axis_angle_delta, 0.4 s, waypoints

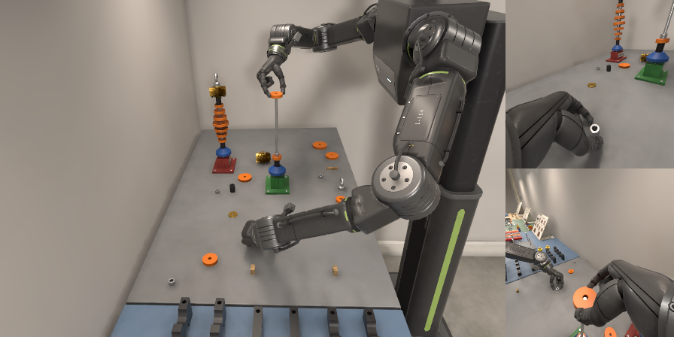R 416 -74 329, -29 50 -82, 87 50 0, 22, tips 13 15 104, 12 62 105, 6 38 53, -9 35 47, -18 36 42. L 452 210 14, -29 -49 -82, -86 51 0, 16, tips 13 -20 104, 13 -59 105, 5 -37 63, -9 -34 56, -18 -33 50. Base. Camera 412 975 663, 7 -87 -49, -100 -5 -4

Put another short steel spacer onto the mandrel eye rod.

right position: 0.0 0.0 -10.3; gripper: 0.7; thumb: 0.1 1.3 -0.2; index: 0.1 -1.2 -0.2; middle: 0.0 0.0 0.0; ring: 0.0 0.0 0.0; little: 0.0 0.0 0.0
left position: 0.0 0.0 0.0; gripper: 0.7; thumb: 0.0 -0.7 0.0; index: 0.0 0.8 0.0; middle: 0.0 0.0 0.0; little: 0.0 0.0 0.0
base: 0.0 0.0 0.0
